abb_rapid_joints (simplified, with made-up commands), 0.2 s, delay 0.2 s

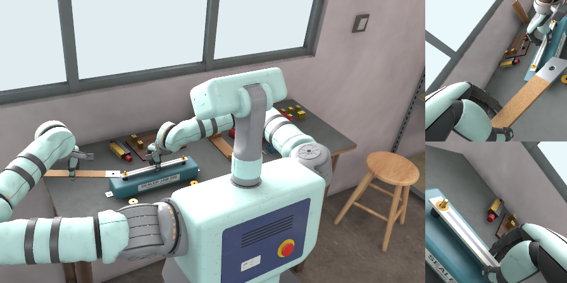R joints 91 34 -81 101 79 -98 120, 522 -1 919, 0 -4 -100, 100 2 0, 13, tips 13 26 104, 18 52 105, 4 52 106. L joints 42 87 -18 127 104 -80 52, 451 278 1032, 0 0 -100, -92 40 0, 24, tips 13 -21 104, 18 -57 106, 3 -57 105. Torso joints 228. Base. Camera -500 469 1787, 69 -46 -56, -51 -86 9
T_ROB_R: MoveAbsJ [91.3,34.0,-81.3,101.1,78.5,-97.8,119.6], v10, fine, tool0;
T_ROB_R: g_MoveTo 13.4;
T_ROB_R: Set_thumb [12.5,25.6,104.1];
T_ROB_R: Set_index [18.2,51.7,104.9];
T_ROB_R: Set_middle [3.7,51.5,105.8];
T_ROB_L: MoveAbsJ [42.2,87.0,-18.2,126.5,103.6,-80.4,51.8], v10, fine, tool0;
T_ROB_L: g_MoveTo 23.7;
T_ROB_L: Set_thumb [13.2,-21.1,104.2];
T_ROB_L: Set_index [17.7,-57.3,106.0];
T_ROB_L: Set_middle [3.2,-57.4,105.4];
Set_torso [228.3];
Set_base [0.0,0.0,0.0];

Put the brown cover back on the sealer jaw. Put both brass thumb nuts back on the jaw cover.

T_ROB_R: g_MoveTo 26.1;
T_ROB_R: Set_thumb [14.4,16.5,104.0];
T_ROB_R: Set_index [17.2,55.8,103.8];
T_ROB_R: Set_middle [4.2,55.6,104.7];
T_ROB_L: MoveAbsJ [42.2,87.0,-18.2,126.5,103.6,-80.5,51.8], v10, fine, tool0;
T_ROB_L: g_MoveTo 8.7;
T_ROB_L: Set_thumb [14.6,-32.4,101.4];
T_ROB_L: Set_index [17.5,-50.6,104.5];
T_ROB_L: Set_middle [3.4,-53.3,104.1];
Set_base [-0.1,0.1,0.0];
